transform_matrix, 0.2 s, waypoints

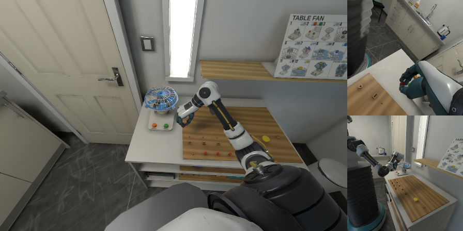R 415 -276 177, 0 0 -100, 22 97 0, 6, tips 15 34 124, 24 56 126, 6 54 125, -10 42 58, -22 41 53. Base. Head -26 47. Camera 71 -40 705, 60 -30 -74, -44 -90 0
matrix: -0.975 0.224 -0.001 0.415 0.224 0.975 0.002 -0.276 0.001 0.001 -1.000 0.177; gripper: 0.006; thumb: 0.015 0.034 0.124; index: 0.024 0.056 0.126; middle: 0.006 0.054 0.125; ring: -0.010 0.042 0.058; little: -0.022 0.041 0.053
base: 0.000 0.000 0.000
head: -0.455 0.822

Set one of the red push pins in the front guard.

matrix: -0.907 0.422 0.006 0.454 0.422 0.907 -0.002 -0.268 -0.006 0.001 -1.000 0.207; gripper: 0.000; thumb: 0.016 0.043 0.122; index: 0.022 0.051 0.124; middle: 0.006 0.051 0.123; ring: -0.010 0.043 0.057; little: -0.022 0.042 0.052
